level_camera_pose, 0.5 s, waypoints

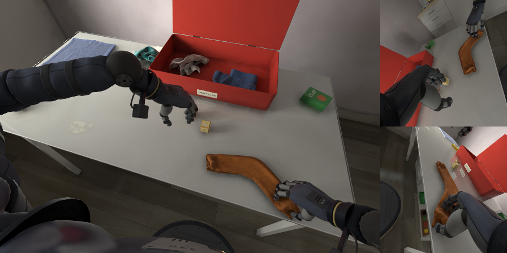R 290 584 116, -3 100 4, -58 -5 81, 44, tips 15 19 124, 21 78 125, 4 78 125, -13 75 121, -27 77 109. L -34 439 327, 0 100 0, -97 0 -24, 44, tips 15 -17 124, 21 -77 125, 4 -76 125, -13 -77 121, -28 -79 109. Base. Head 15 55. Camera 600, 0 82 57, 100 0 0
R572646279497600504442495581044t500500500i500500500m500500500r500500500l500500500 L492610332500600500403500476044t500500500i500500500m500500500r500500500l500500500 B500500500 E500500

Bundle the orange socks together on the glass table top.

R572646280497600503442495581031t500506501i500491500m500492500r500494500l499494500
